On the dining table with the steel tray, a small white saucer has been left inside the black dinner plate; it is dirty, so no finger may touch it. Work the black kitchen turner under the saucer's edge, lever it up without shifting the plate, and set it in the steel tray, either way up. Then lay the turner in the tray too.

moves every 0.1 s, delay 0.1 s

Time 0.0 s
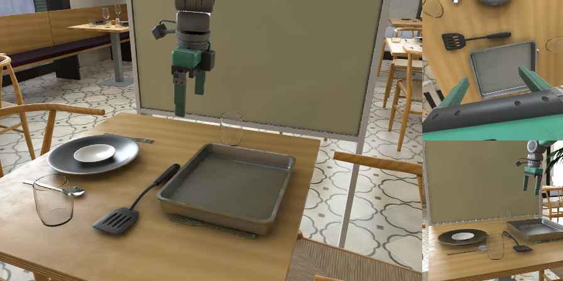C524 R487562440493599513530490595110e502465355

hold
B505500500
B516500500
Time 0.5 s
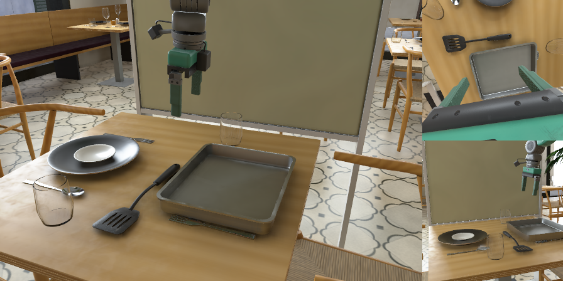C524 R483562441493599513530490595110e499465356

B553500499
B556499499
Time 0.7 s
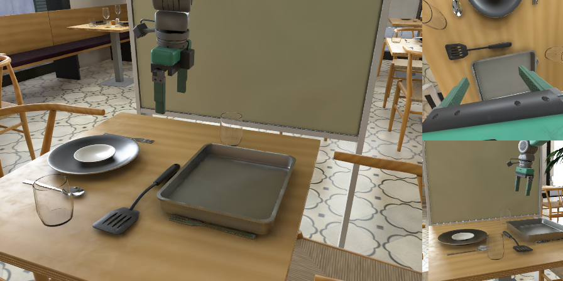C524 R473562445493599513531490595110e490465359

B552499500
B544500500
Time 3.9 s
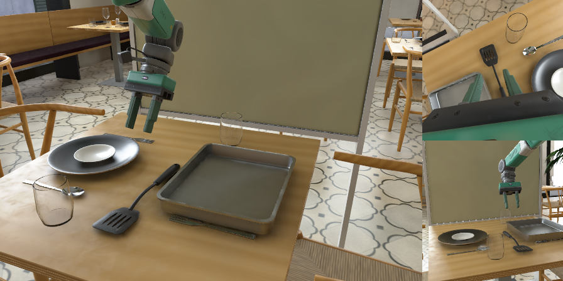C524 R457578440475585454413502550045e470485392

R502503496498491503500
R501501499499496501500
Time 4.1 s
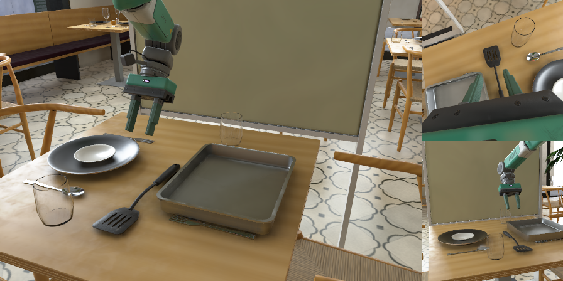C524 R457579439477583450409500541045e470486393

hold
hold
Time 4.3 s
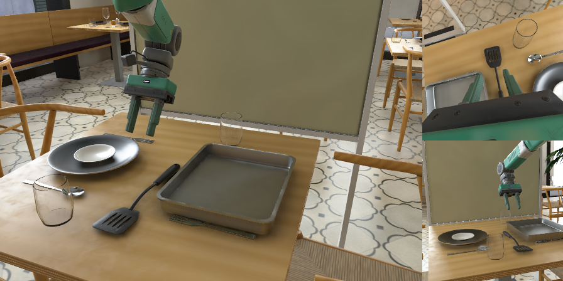C524 R457579439478583449408500540045e471487394

hold
R500502500
R500506500e500506500
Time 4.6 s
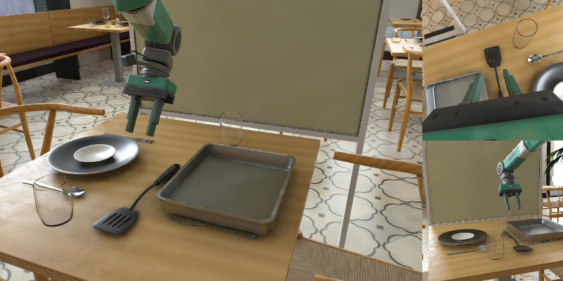C524 R457579439478583449408500540045e471487394

R501513500e500513500
R501520500e500520500
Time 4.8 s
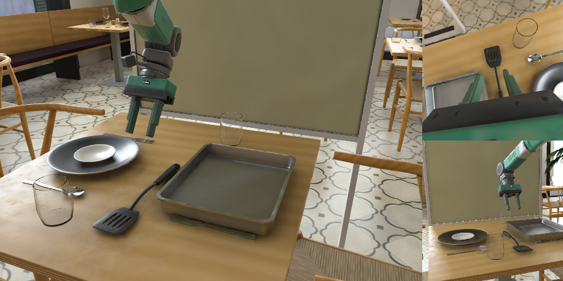C524 R457580439478583449408500540045e471488394

R500525500e501524501
R500527500e501525501
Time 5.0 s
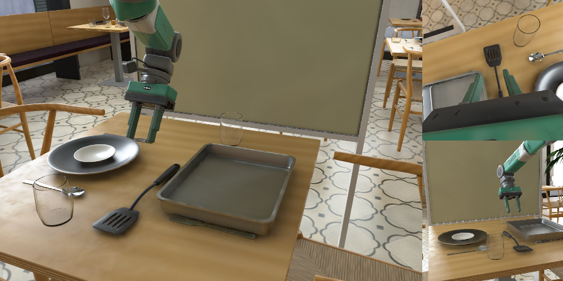C524 R458584439478583449408500540045e471492394

R500526500e501525501
R500524500e500523500
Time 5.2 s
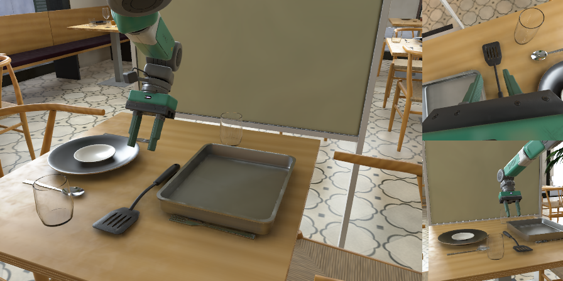C524 R458590439478583449408500540045e471497395

R499522500e500522499
R499521500e500521499
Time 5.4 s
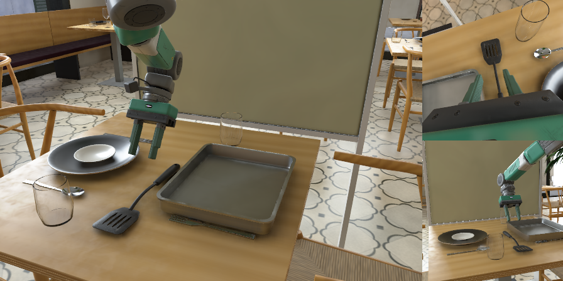C524 R458595439478583449408500540045e471502395

R500520500e500521500
R500520500e500521500
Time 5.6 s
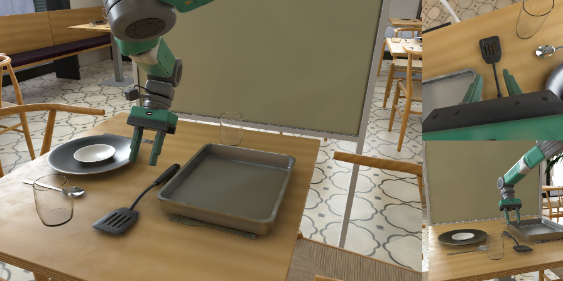C524 R457599439478583449408500540045e471506395

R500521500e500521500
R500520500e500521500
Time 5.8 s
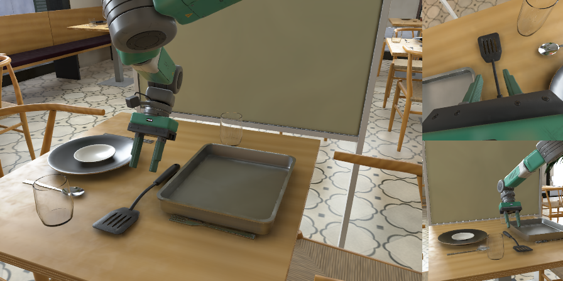C524 R457604439478583449408500540045e471511395

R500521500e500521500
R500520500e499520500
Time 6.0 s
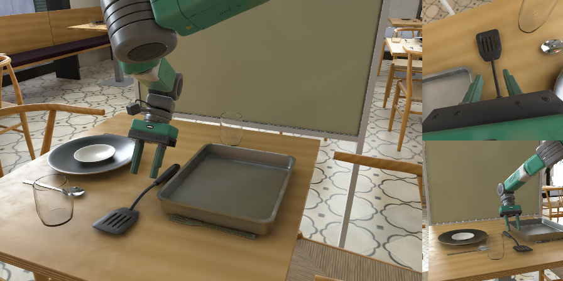C524 R457608439478583449408500540045e471515394

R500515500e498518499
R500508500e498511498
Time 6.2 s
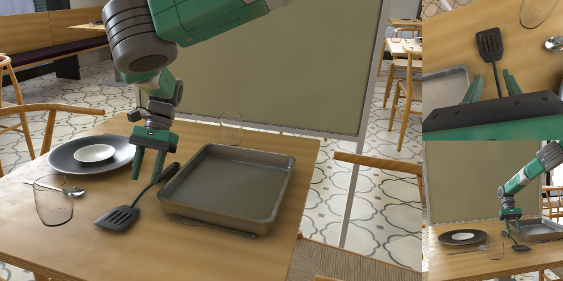C524 R457612439478583449408500540045e471519395

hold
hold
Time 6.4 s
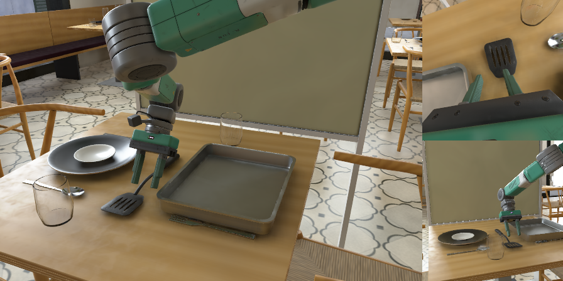C524 R458614439478583449408500540045e471522394

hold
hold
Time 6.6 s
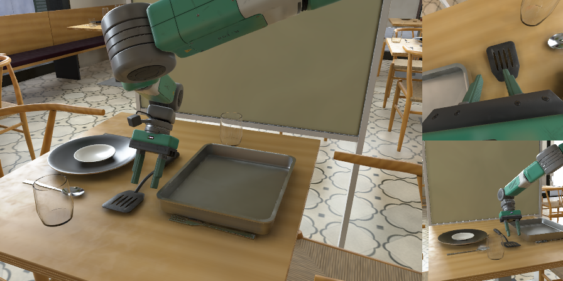C524 R457614439478583449408500540045e471522394

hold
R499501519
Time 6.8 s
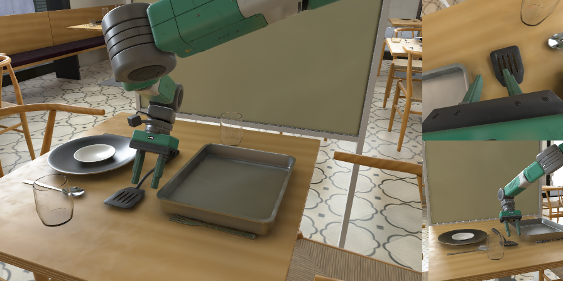C524 R457614439478583449408500540045e471522394

R498501537500499500500
R498501550500498500500
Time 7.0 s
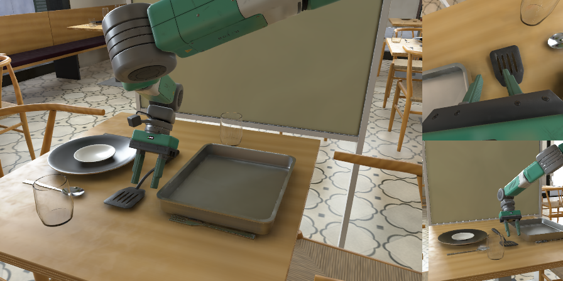C524 R457614441478583449408500540045e471522396

R497502545500498500491
R496508532
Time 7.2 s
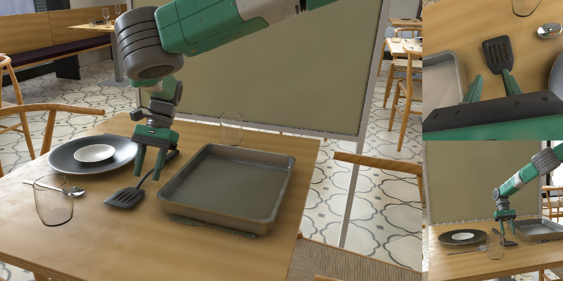C524 R457614451479583448408500538045e474524405

R495514519500500500494
R495517504500500501500
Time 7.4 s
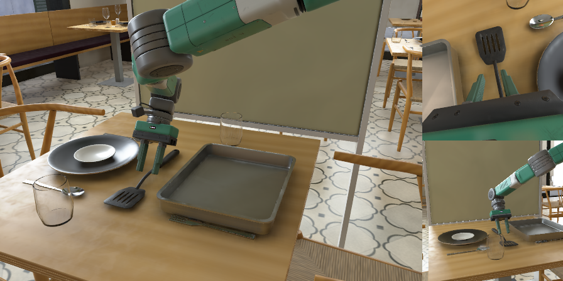C524 R456615458480583448407501537036e477525413

R496515496
R497509495e500501499
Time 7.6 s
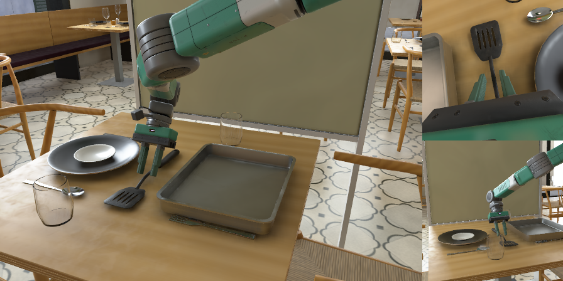C524 R455619460479583447407500537030e480528416

hold
hold
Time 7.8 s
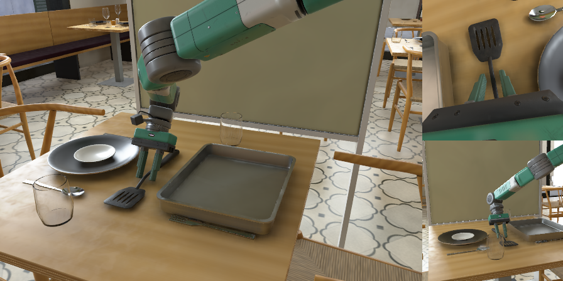C524 R455621459479583448407500537030e480528416

R500500500500500500470
hold
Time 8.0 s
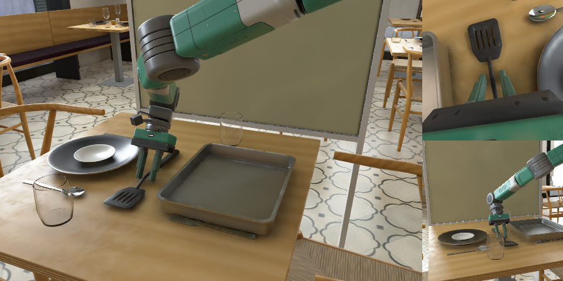C524 R454621459479583448407500537030e480528416

hold
hold
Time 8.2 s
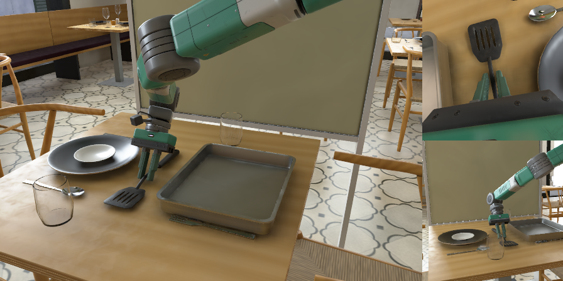C524 R454621459479583448407500537008e480528416

hold
hold
R500478500503500499500
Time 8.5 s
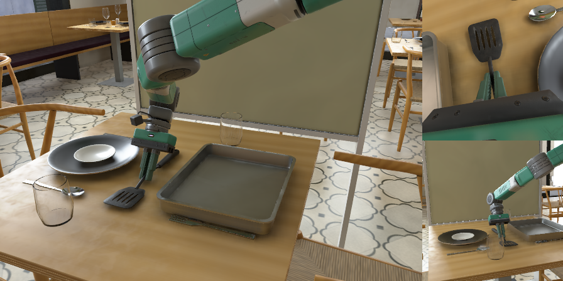C524 R454621459479583448407500537008e480528416

R500458500505501498500
R498452499506506496500
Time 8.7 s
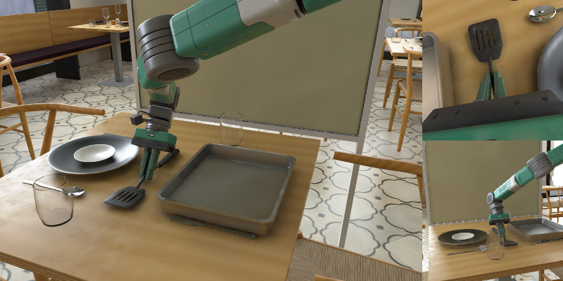C524 R455619459479583449407500537008e478527415

R500462501505511494500e483475477
R502474502503515493500e488479484
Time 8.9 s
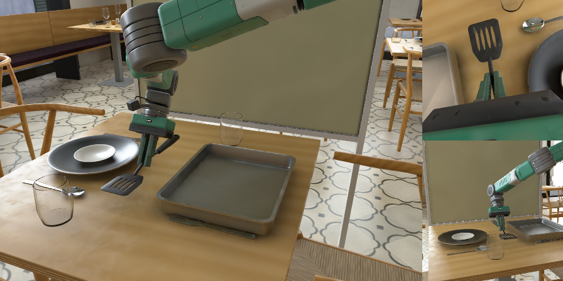C524 R454609459479586454409500541008e473521408

R502482503503517493500
R502489503503518493500
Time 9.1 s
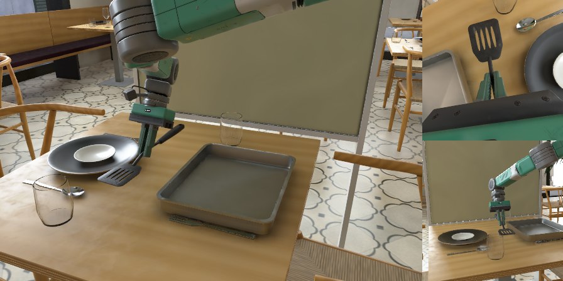C524 R455603459479588458413503550008e471516404

R502490503503518494500
R502491504502518494500
